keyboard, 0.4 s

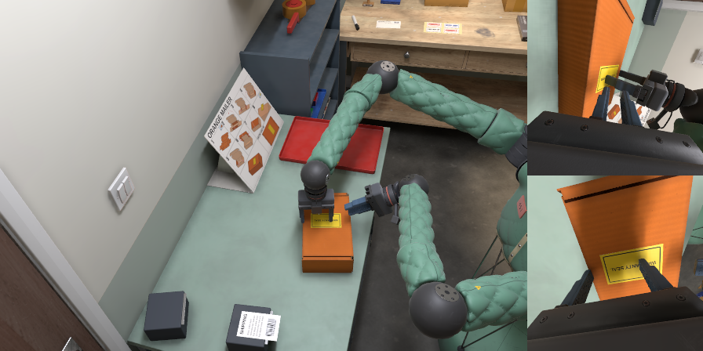R 57 1231 966, 0 100 0, 100 0 -3, 81. L 165 1189 961, -91 42 3, -42 -91 1, 20. Base. Camera 1320, -7 72 69, 100 10 0

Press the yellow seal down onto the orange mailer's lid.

R> r9 w1 z3 L> d1 r2 s8 l2
